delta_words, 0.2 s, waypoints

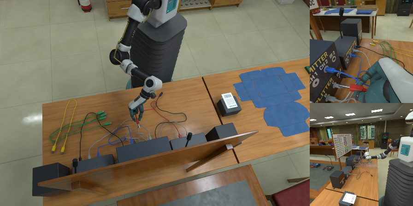R -15 1038 415, 12 78 -61, -98 0 -20, 2, tips 14 35 124, 16 59 126, 6 45 62, -10 43 56, -22 42 50. Base. Camera 1231, 7 89 45, 100 -8 0

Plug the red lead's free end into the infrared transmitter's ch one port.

R right 4 down 8 near 19 close 2t501516494i503484495m500500500r500500500l500500500 B500500500
